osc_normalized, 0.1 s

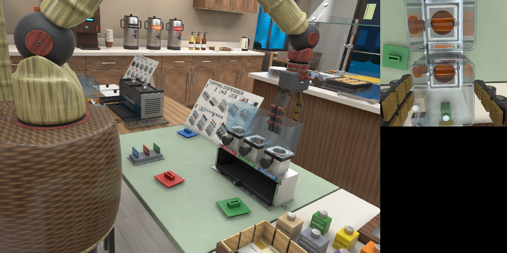R 634 -352 1037, -1 0 -100, 99 -16 -1, 88. Base. Camera -195 -728 1337, 67 65 -36, 72 -69 8

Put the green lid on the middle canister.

[0.000, 0.000, 0.000, 0.000, 0.000, 0.000, -0.37, 0.000, 0.000, 0.000]
